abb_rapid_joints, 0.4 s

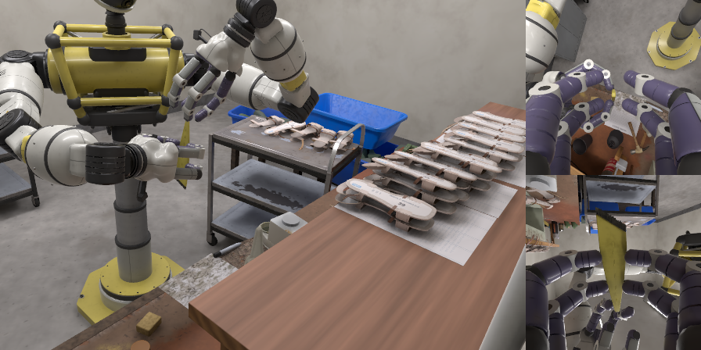R joints 80 -3 -56 38 -49 106 8, 682 159 415, -71 63 -31, -66 -75 0, 34, tips 29 -30 210, 29 30 210, -29 28 210, -29 -22 210. L joints 85 32 -41 91 -71 111 -157, 647 176 548, -10 -52 -85, -71 63 -30, 34, tips 29 30 235, 29 -30 234, -29 -30 234, -29 30 234. Torso joints 606. Camera 1826 -15 952, -83 31 -46, 31 95 7
T_ROB_R: MoveAbsJ [80.5,-3.4,-56.4,38.2,-48.9,106.4,7.8], vmax, fine, tool0;
T_ROB_R: g_MoveTo 34.5;
T_ROB_R: Set_thumb [29.5,-29.9,209.7];
T_ROB_R: Set_index [29.5,30.2,209.9];
T_ROB_R: Set_middle [-29.5,27.9,210.2];
T_ROB_R: Set_ring [-29.5,-22.0,210.0];
T_ROB_L: MoveAbsJ [85.4,31.7,-41.3,91.2,-70.5,110.6,-156.6], vmax, fine, tool0;
T_ROB_L: g_MoveTo 34.2;
T_ROB_L: Set_thumb [29.5,30.0,234.7];
T_ROB_L: Set_index [29.5,-29.8,234.3];
T_ROB_L: Set_middle [-29.5,-29.8,234.3];
T_ROB_L: Set_ring [-29.5,29.8,234.3];
Set_torso [606.2];

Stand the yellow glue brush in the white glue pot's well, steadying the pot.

T_ROB_R: MoveAbsJ [80.1,-3.3,-56.5,38.4,-49.0,106.2,7.6], vmax, fine, tool0;
T_ROB_R: g_MoveTo 19.8;
T_ROB_R: Set_thumb [29.5,-23.3,206.2];
T_ROB_R: Set_index [29.5,20.8,205.8];
T_ROB_R: Set_middle [-29.5,19.6,206.8];
T_ROB_R: Set_ring [-29.5,-12.4,205.1];
T_ROB_L: MoveAbsJ [86.0,34.2,-48.0,94.0,-68.9,104.7,-158.8], vmax, fine, tool0;
T_ROB_L: g_MoveTo 34.5;
T_ROB_L: Set_thumb [29.5,29.9,234.9];
T_ROB_L: Set_index [29.5,-30.1,234.4];
T_ROB_L: Set_middle [-29.5,-30.1,234.4];
T_ROB_L: Set_ring [-29.5,30.1,234.4];
Set_torso [611.2];
